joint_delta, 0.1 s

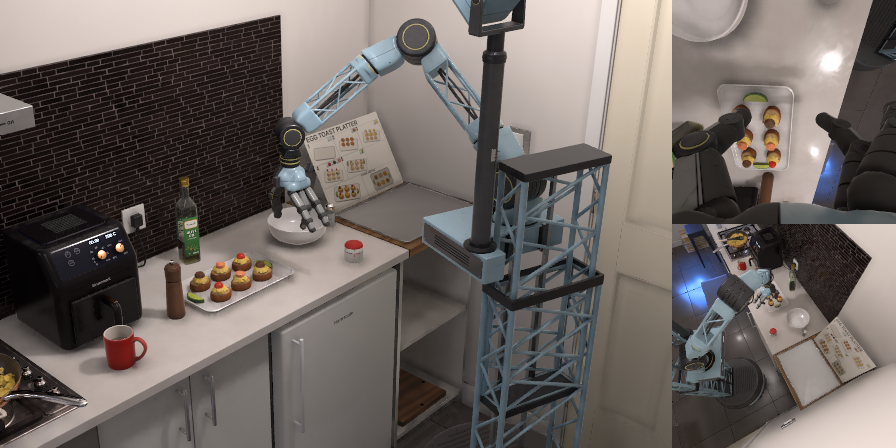R joints -13 44 45 101 -40 51 -122, 538 479 195, 1 1 -100, -95 -31 -1, 89, tips 0 -57 176, 30 124 157, 0 55 178, -30 124 157. Torso joints 654. Camera -1778 1578 1354, 80 -43 -42, -48 -88 0

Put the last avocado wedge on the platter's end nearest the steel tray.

R514481508531508493502501t500500500i500500500m500500500r500500501
